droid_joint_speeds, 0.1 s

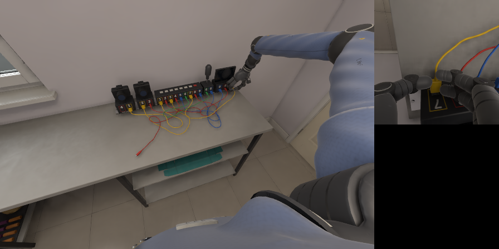R joints 98 55 -121 63 -55 23 15, 902 -662 42, 19 19 -96, 0 98 20, 9, tips 0 -20 160, 15 7 161, -15 17 160. Torso joints 756. Base. Head -19 49. Camera 131 -35 709, 62 -21 -76, -32 -95 0

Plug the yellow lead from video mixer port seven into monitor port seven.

[-0.01, -0.01, 0.00, -0.01, 0.01, 0.00, 0.00, 1.00, 0.000, 0.000, 0.000, 0.000, 0.000, 0.000, 0.000, 0.000, 0.000, 0.000, 0.000, 0.000, 0.00, 0.00, 0.00]
